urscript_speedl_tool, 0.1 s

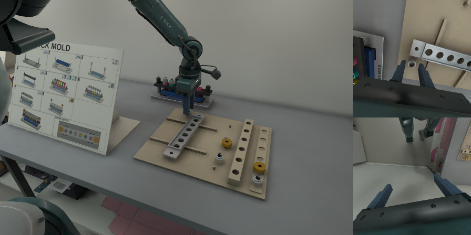R 61 -67 -116, 0 100 0, 8 0 100, 110. L 40 382 655, 0 100 0, -40 0 -92, 34. Base. Camera 425, 0 54 84, 100 0 0

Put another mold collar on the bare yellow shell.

speedl(in_tool([0.000, 0.000, 0.000, 0.00, 0.00, 0.00]), a=5) # right
rq_move(0) # right
speedl(in_tool([0.003, 0.001, 0.046, 0.00, 0.00, 0.00]), a=5) # left
rq_move(177) # left
set_base([0.000, 0.000, 0.00])
